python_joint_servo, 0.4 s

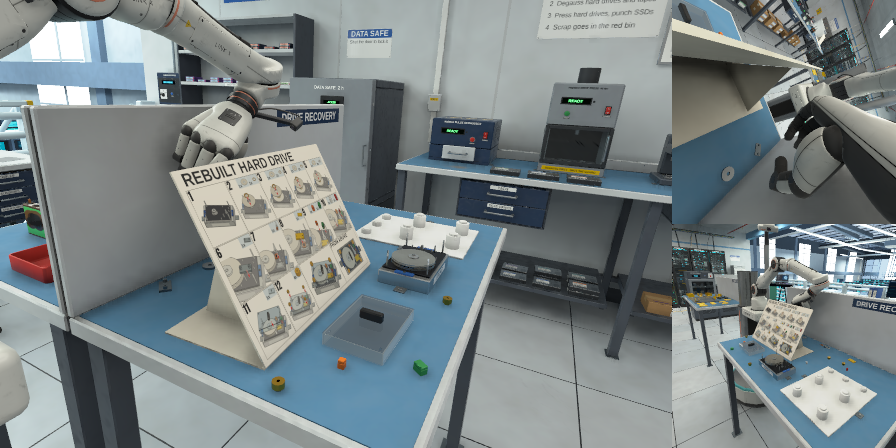R joints -3 49 60 -68 160 79, 585 46 161, -23 34 -91, -89 -44 6, 20, tips 24 37 154, 24 96 156, 9 62 106, -14 57 94, -30 55 85. Torso joints 590. Base. Camera 26 -542 369, 84 44 -31, 47 -88 4
arm.servo_j([-0.051, 0.855, 1.045, -1.183, 2.788, 1.376])
arm.gripper.move(0.020)
arm.move_thumb(0.024, 0.037, 0.154)
arm.move_index(0.024, 0.096, 0.156)
arm.move_middle(0.009, 0.062, 0.106)
arm.move_ring(-0.014, 0.057, 0.094)
arm.move_little(-0.030, 0.055, 0.085)
torso.move(0.590)
base.move(0.000, 0.000, 0.000)

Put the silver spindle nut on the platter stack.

arm.servo_j([-0.039, 1.078, 0.903, -1.038, 2.695, 1.401])
arm.move_middle(0.009, 0.061, 0.106)
arm.move_little(-0.029, 0.056, 0.085)
